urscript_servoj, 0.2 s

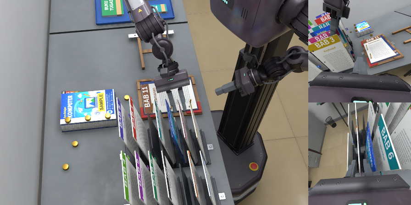R joints 69 43 -102 120 -30 -17 -88, 362 50 212, 13 66 -74, 85 -46 -26, 22. L joints -55 44 -51 130 37 2 150, 183 55 173, 75 -43 -51, -63 -69 -36, 0. Torso joints 878. Base. Camera 852 582 1252, -34 -47 -82, -81 58 0
servoj([1.2075, 0.7477, -1.7753, 2.0941, -0.5210, -0.2910, -1.5332]) # right
rq_move(205) # right
servoj([-0.9637, 0.7711, -0.8925, 2.2726, 0.6500, 0.0272, 2.6132]) # left
rq_move(255) # left
set_torso([0.878])
set_base([0.000, 0.000, 0.0000])

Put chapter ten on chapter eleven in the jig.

rq_move(255) # right
set_base([0.000, 0.000, -0.0002])
